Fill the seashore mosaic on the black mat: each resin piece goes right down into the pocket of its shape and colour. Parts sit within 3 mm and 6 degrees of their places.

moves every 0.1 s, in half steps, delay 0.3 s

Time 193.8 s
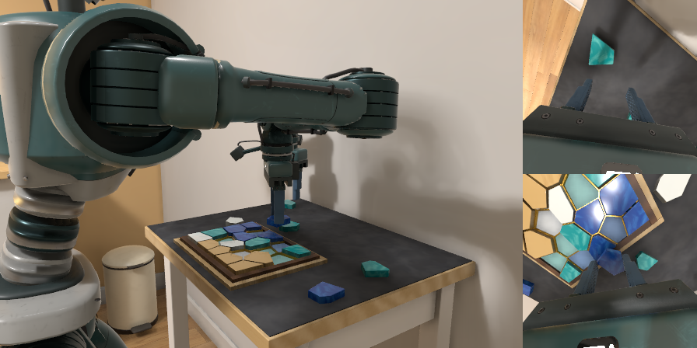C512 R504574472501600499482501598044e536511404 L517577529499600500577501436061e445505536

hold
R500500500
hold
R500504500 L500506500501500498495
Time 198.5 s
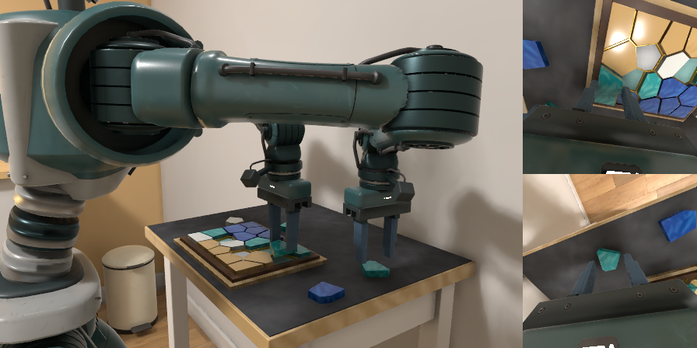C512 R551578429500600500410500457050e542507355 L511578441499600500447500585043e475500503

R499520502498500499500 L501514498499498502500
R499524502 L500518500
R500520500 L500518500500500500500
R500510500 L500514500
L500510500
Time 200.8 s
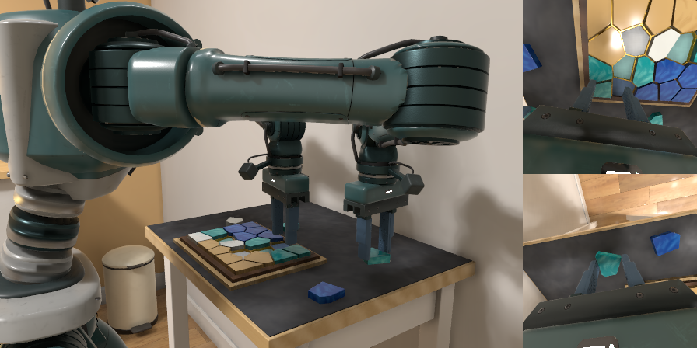C512 R547573423501600500428501431042e540505348 L512576452499600500473500596048e470499512

R399498561499430502500 L511506609500586500500
R402498568500436500500 L510512596500578500500
R404500572500440500500 L508520576501562498500
R403502573501444503500 L505518551503540499500
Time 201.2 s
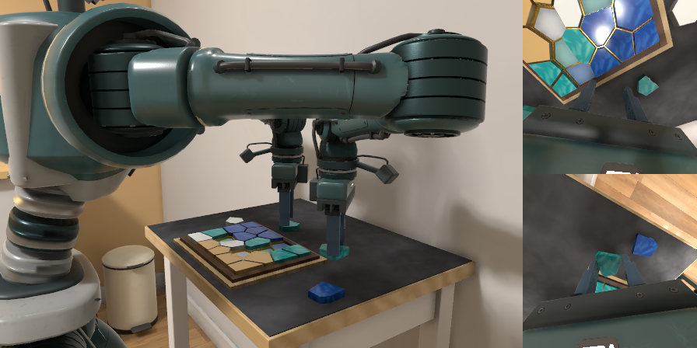C512 R527573429501600500481500402042e543504359 L515576476499600500536501593048e460500524

R405502575501446503500 L502508523502518501500
R406502573502446501500e478500619
R406504573502446501500
R416508565500450500500
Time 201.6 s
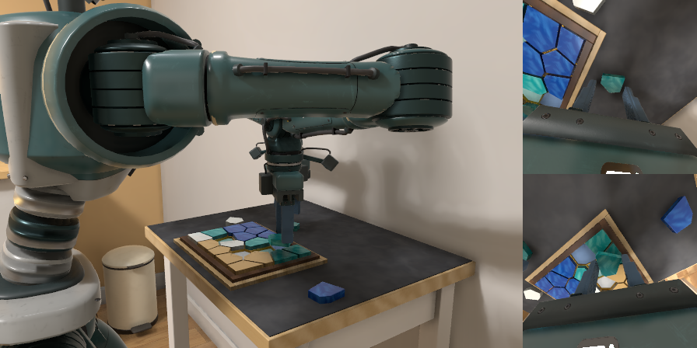C512 R506573445501600499526499403042e543506384 L516579490499600500569500572048e456502528

R432516551500460500500
R456516531502474501500
R482508513502488501500
R496502502
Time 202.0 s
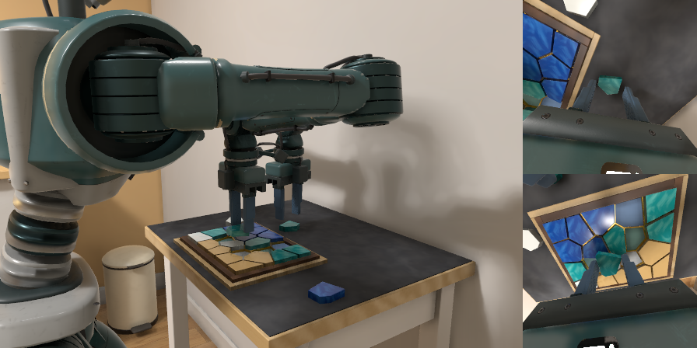C512 R487574460501600499561499421042e536507407 L516579490499600500569501572048e456503528

R500500500
hold
R500502500 L500508500500500500507
R500508500 L500518500
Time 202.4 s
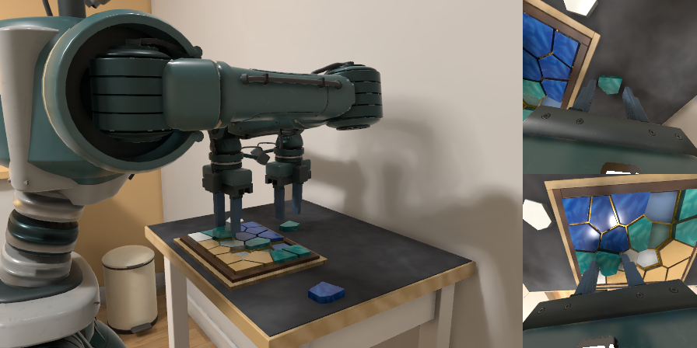C512 R483576463501600500568499426042e534508409 L516579490499600500569501572048e456503528

R500514500 L498524499
R500516500 L500526500499500497500
R500514500 L500518500
R500510500 L500508500500500500500
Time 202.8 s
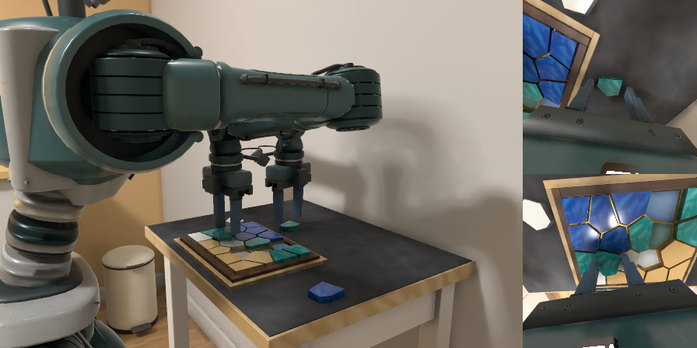C512 R483578463501600500568499426042e534509409 L516582490499600500569501572055e456505528

R500506500
hold
hold
hold
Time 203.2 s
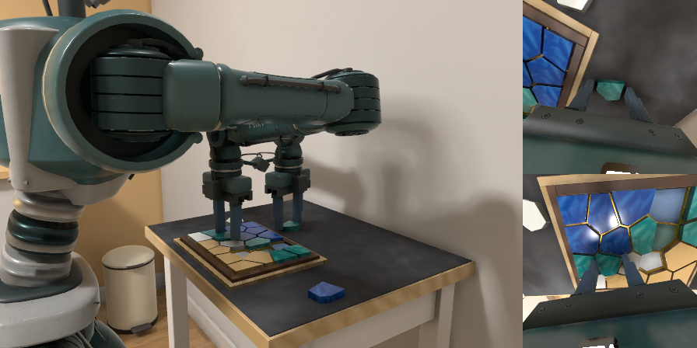C512 R483580463501600500568499426042e534510410 L516585490500600500569500572055e456506528

R500500500500500500510 L500500500500500500483
R500500500500500500505
hold
hold
hold
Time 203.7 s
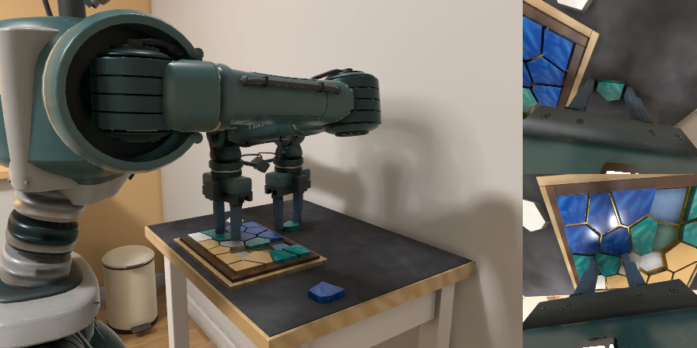C512 R483580463501600500568499426052e534510410 L516585490500600500569500572051e456506528

hold
R502496501 L500488500
R500486500 L500468500
R509476489500504500500 L500464500
R525470468500508500500
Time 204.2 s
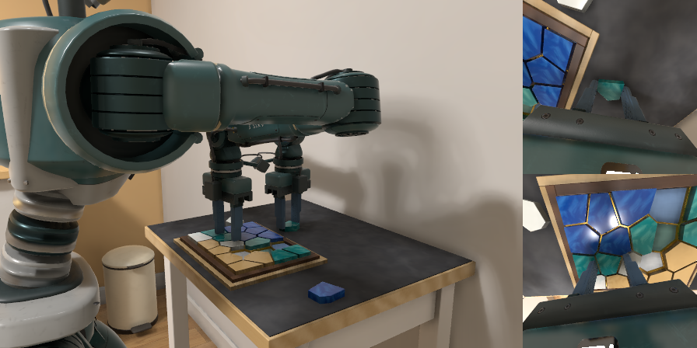C512 R483580463501600500568499426047e534510410 L516585490500600500569500572043e456506528

R543476447500516500500
R557486425500522500500 L500500500
R567492414500524500500 L496490488500504500500
R568496413500526500500 L488474466500510500500
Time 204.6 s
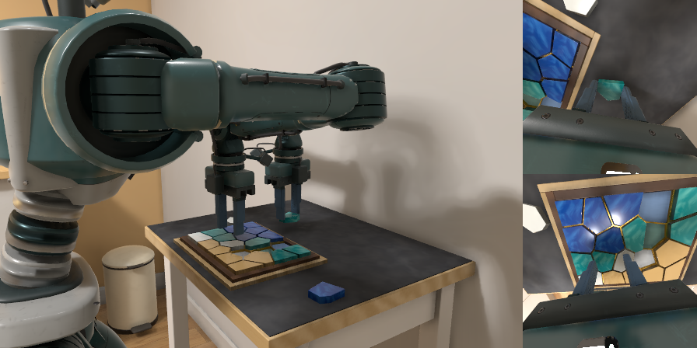C512 R486575458501600500564499423047e538507401 L516579490500600500569500572043e455503528

R569498411500526500500 L481472445500516500500
R569500411500526500500 L475482424500522500500
R569502411498526499500 L469494411502524501500
R569502411498526499500e480490378 L468498409501526503500
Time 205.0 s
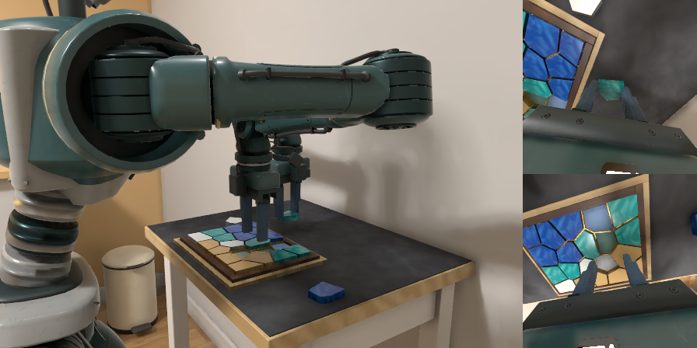C512 R501573440501600501548500412047e544505375 L514576485500600500573500568043e456501527

R569504411498526499500 L468502409499526502500
R569506411497526501500 L468504409498526499500
R562510421498524499500 L471510420500524500500
R550516437500518500500 L477518436499518502500
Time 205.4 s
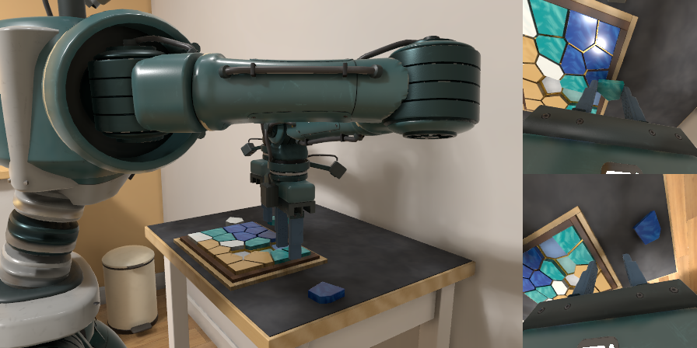C512 R516573420501600501530500405047e540504347 L508574466499600501585500553043e463500521

R530516460500512500500 L485520460499512502500
R512508484 L494510484
R502502497
hold
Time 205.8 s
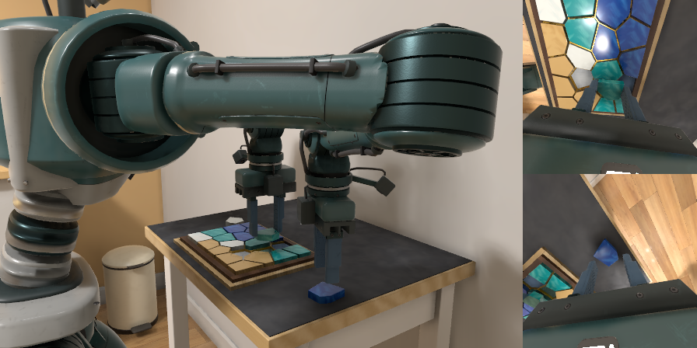C512 R528576404500600501514501401047e532505330 L502577450499600501592501539043e469503513

hold
L503508499
L503514499e503500495
L500518500
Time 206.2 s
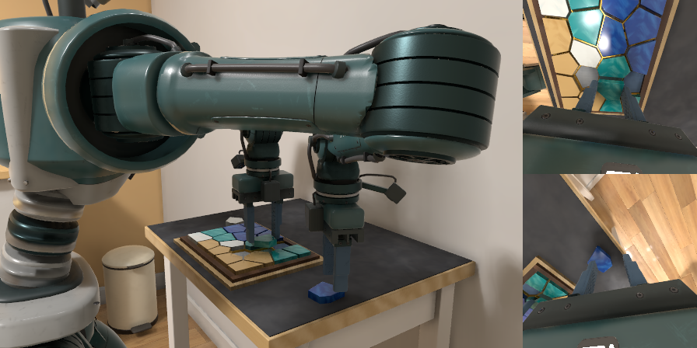C512 R529577403500600501513500401047e531505329 L501578449499600500592501538043e469503513

L500518500499500497500
L500514500
L500510500500500500500
hold
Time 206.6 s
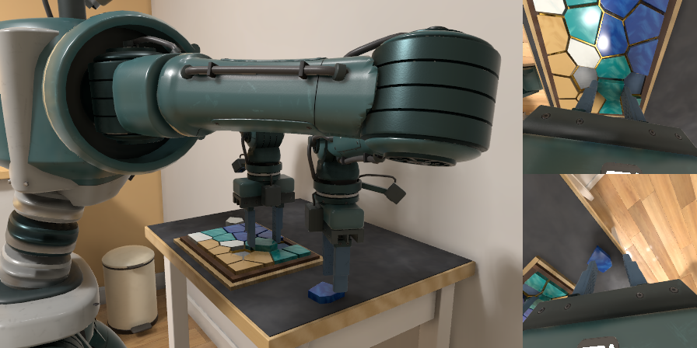C512 R529577403500600500513500401047e531506329 L502581449499600500592501538043e470504513

hold
hold
R500500500500500500512 L500502500500500500510
L500502500500500500505
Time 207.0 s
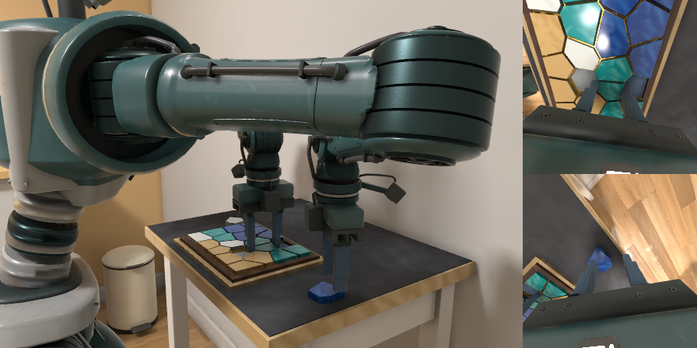C512 R529577403501600500513500401047e531506329 L502583449500600500592500538043e470504513

hold
hold
L500490500
L500476500
R501500503500508500500 L496468514500504500500
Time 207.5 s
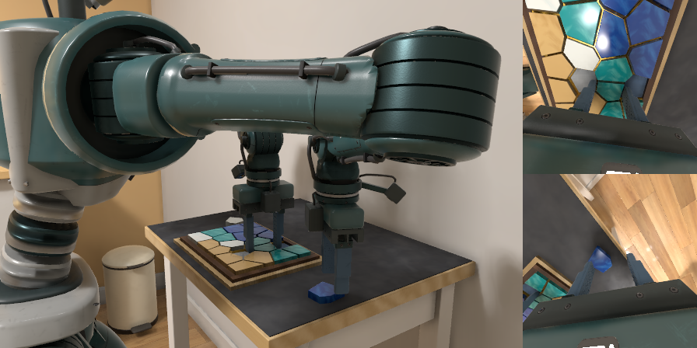C512 R529577403501600500513500401059e531506329 L502583449500600500592500538048e470505513

R498500506500524500500 L487470539500514500500
R495500508500542500500e509494513 L477480569500526500500
R492500512500556500500 L469490594500536500500
R491502513500564500500 L464496608500540500500
